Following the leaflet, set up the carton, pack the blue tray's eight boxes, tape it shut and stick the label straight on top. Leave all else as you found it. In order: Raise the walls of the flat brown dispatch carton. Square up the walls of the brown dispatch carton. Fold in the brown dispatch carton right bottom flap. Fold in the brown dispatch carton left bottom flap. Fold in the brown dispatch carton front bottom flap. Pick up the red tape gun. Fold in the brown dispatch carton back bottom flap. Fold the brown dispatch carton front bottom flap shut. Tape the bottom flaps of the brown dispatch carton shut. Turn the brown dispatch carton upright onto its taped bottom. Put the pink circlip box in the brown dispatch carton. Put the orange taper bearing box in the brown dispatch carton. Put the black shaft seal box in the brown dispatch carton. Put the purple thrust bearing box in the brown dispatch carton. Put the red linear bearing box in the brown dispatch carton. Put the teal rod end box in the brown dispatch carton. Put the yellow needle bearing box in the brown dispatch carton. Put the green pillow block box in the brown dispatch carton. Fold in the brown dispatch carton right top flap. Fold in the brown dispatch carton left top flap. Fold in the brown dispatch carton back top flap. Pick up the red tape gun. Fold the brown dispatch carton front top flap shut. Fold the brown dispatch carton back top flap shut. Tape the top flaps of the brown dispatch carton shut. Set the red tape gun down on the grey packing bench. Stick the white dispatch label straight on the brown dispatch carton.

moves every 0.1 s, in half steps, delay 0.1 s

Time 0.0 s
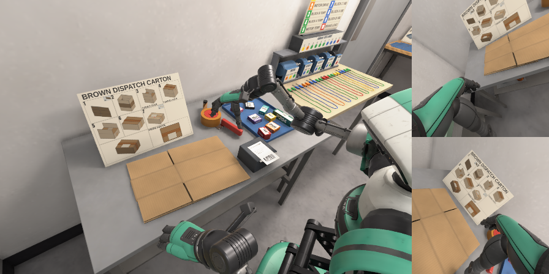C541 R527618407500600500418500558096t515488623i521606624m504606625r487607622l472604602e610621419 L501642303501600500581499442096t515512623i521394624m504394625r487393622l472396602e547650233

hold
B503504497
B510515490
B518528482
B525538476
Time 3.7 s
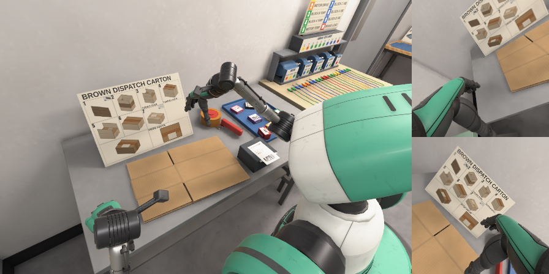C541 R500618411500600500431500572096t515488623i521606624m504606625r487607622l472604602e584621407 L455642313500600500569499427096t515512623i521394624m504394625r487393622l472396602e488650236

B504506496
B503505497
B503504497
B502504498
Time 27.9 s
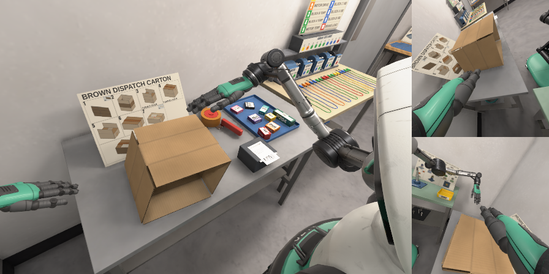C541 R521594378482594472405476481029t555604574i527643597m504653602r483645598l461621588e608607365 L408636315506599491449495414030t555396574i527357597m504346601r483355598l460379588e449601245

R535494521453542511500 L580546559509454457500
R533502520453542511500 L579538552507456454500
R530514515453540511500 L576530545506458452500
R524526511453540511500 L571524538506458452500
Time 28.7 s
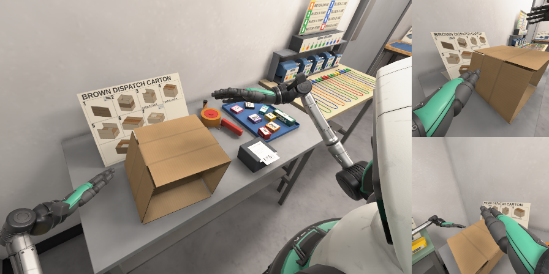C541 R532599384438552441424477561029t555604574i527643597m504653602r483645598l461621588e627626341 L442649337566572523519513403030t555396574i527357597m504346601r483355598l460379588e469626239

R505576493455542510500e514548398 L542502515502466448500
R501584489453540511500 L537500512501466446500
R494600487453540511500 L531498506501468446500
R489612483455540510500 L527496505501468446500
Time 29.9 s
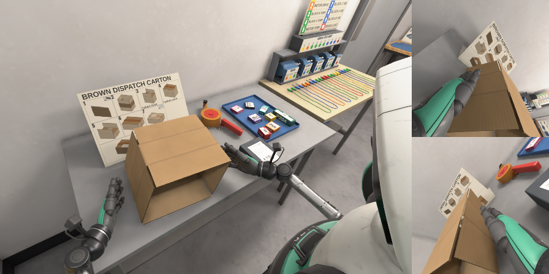C541 R523646377404505472474525593029t555604574i527643597m504653602r483645598l461621587e627638300 L459646343577505564563475427030t555396574i527357597m504346601r483355598l460379588e493638231

R472498484e492504499 L528500513
R477498487e498502507 L524500511
R479500489e502500509 L523500513
R479500489e499500508 L523500513
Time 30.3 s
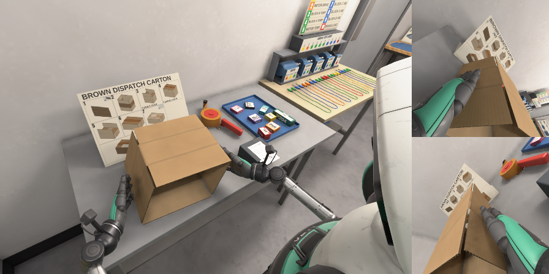C541 R517646373404506472474525593029t555604574i527643597m504653602r483645598l461622587e625638301 L465645346577505564563475427030t555396574i527357597m504346601r483355598l460379588e496639231

R477500487e492502503 L523500513
R479498489 L521498511
R485498491 L516498508r499501501l500498497
Ri499499502
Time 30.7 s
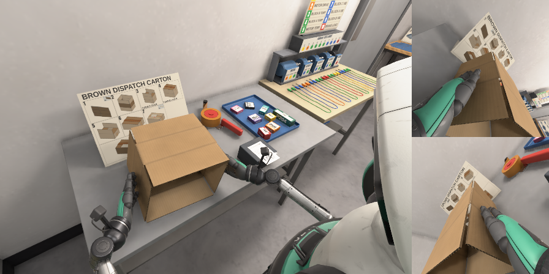C541 R512645371404506473475525594031t555604574i528645594m504654601r483645598l461622587e624639301 L469645348576506565564475427030t555396574i527357597m504345601r483354596l460378587e498639231

R496502495i498499502m500499502 Lm500502503l499498497
Ri498498503 Lm500503503r499503504l499498496
Ri498496505m500497504 Lm500504504l499498496
R498492497494496499500i498496505 L505494503496504495500r499504505l499498496
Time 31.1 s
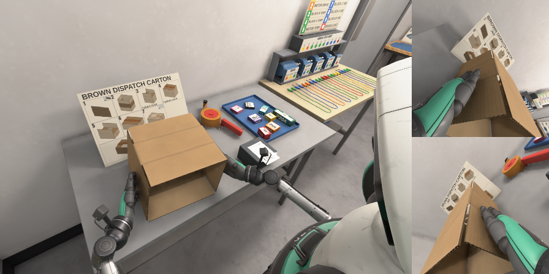C541 R512645371404506473476525594032t555604574i528646593m504656599r483645598l461622587e624639300 L470645349576506565564475428031t555396574i527357597m504344600r483353595l460378587e498639231

R498460497485496494500i497496506m500496504e502500516 L507462502487504490500m500504504r499503504l500500499
R497428500474494487500i498495506m500496504e491502525 L510428503475502484500r499504505l500501500
R498414504468494482500m501496505e476506534 L510412503470500481500r500504504
R498418504465494482500i499498503m502496505l499502498e479502557 L508416504468500479500r500505505l500498497
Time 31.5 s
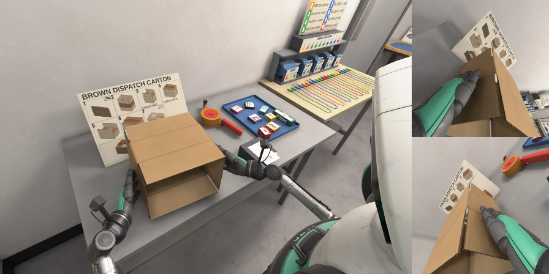C541 R512638371404508472476535591031t555604574i526644596m503655599r482645597l461622587e623639302 L470638349576508565563465431031t555396574i527356596m504345599r481354597l460380588e494638229

R498426507465494482500i499497503m502495506e487496581 L508424507468502479500m501503504r501504504
R496430511466494483500i499498502e480492587 L507428509468502479500r501503503
R494434512466494483500 L507434512468502479500m502503504
R493438511466494483500i500497503m502495506 L504438512468502479500m502504506
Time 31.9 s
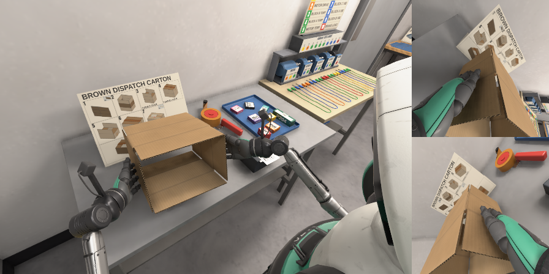C541 R512623373406513468482559579030t555604574i526643597m504655601r482645597l460624585e619639315 L471623350576513564558441443030t555396574i527356596m504345600r482355598l461380589e483634233

R493446511466492483500i500497503 L503444513468502479500m502505506
R493452513466492483500m502494506 L503450513467500478500m501505506
R490458516465494482500m502495505 L502458516469500476500m501506506
R490464516465494482500i500498502m502494506 L502462516470500478500m501509509
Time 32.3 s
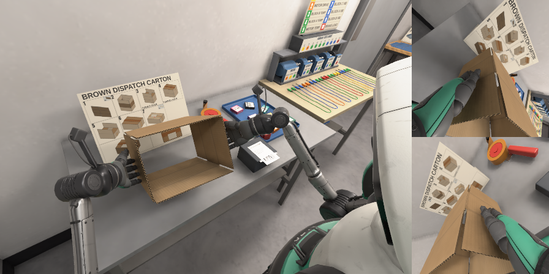C541 R512612376409518463490577562030t555604574i526643598m504655601r483645597l460624584e610635332 L471612352576518562550422461030t555396574i527356597m505346602r482356598l461380589e472628243

R488470514466492483500 L502468516470502478500m501504504
R486476514465492484500m501494507r499499500e466458560 L501474517470502475500r500499500
R484484515465494484500e480454562 L500482520470500475500m500502501r500498498
R486490518466494483500m501493508r499499501e486452557 L502490522470500475500m500503502r500498498e479462547
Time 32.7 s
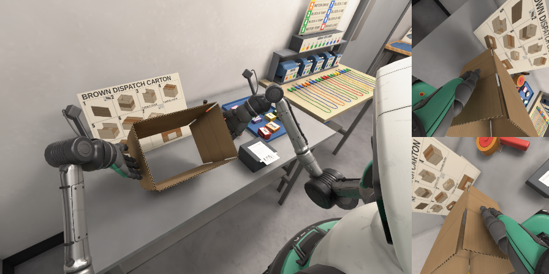C541 R510607380413521456501591542030t555604574i527643597m505655600r483646597l460624584e601627346 L470606355578521559538409482029t555396574i527356597m505347603r482357599l461380589e465621255

R486498518466494483500r499498502e486452550 L502498522470500475500m500504502r500500499e474458535
R484502518465496484500m501492508e485454542 L499502521472500474500e475456530
R484512518465496484500i499498502m501492508e486456537 L496510521472500474500m499507505r500499498e479460529
R484518518465496484500r500499501e482456532 L496518521470498475500m499505504r500499498e485462530
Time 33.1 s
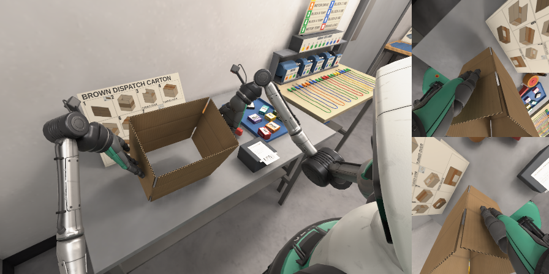C541 R508606385417523449515597520030t555604574i527643597m505654601r482645597l460624584e598617357 L468606359580523555524403505030t555396574i527356597m505346600r482356598l461380588e460612263

R485526520466496483500r500500501e479458529 L496526521470498475500m499505504r500499498e489466529
R484530518468498485500i499499502m500493508e477462523 L498532520474498477500m500505505r500499497e494470528
R487530513473498488500r500499501e481472515 L498532517480498480500r500499497e498480520
R493524508482500494500i499500501e490480510 L495524509489498486500r500499497e499486511
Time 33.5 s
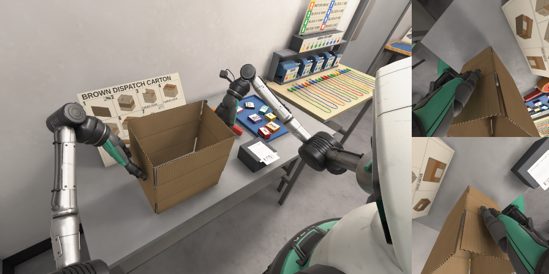C541 R506612389422523442529596499029t555604574i527642598m505654601r482645597l460624584e595608363 L467612362583523551509404527030t555396574i527356596m505347599r482355598l461379588e457604269

R514514514490500497500m500492508r500499501e513486510 L481512492495498491500m500505506r500499497e493492495
R539502523497500502500i500501499e538486513 L463500473502498496500i500501502m500505507r500499496l499498497e481490472
R570496534507500509500i501501498m500498502r500501499e572488514 L444496448511498504500i500501501m499504506r500499498e469494441
R581492535513500513500m500505495e583492508 L436492435515500509500m500500501e470498429
